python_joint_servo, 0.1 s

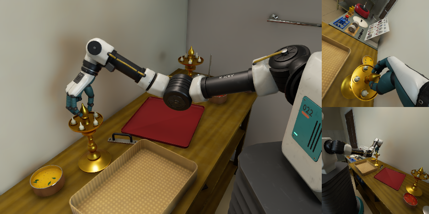R joints 58 30 64 46 -96 -41, 611 -415 253, 0 0 -100, 82 58 -1, 23, tips 15 28 124, 24 65 125, 6 66 125, -10 41 63, -21 39 57. Torso joints 361. Base. Camera 420 342 728, -10 -84 -54, -99 13 -2
arm.servo_j([1.010, 0.520, 1.118, 0.809, -1.675, -0.713])
arm.gripper.move(0.023)
arm.move_thumb(0.015, 0.028, 0.124)
arm.move_index(0.024, 0.065, 0.125)
arm.move_middle(0.006, 0.066, 0.125)
arm.move_ring(-0.010, 0.041, 0.063)
arm.move_little(-0.021, 0.039, 0.057)
torso.move(0.361)
base.move(0.000, 0.000, 0.000)

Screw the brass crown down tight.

arm.servo_j([0.868, 0.481, 1.357, 0.547, -1.591, -0.206])
arm.gripper.move(0.008)
arm.move_thumb(0.016, 0.043, 0.120)
arm.move_index(0.023, 0.058, 0.124)
arm.move_middle(0.006, 0.058, 0.123)
arm.move_ring(-0.010, 0.041, 0.060)
arm.move_little(-0.020, 0.039, 0.054)
base.move(0.000, 0.000, 0.001)
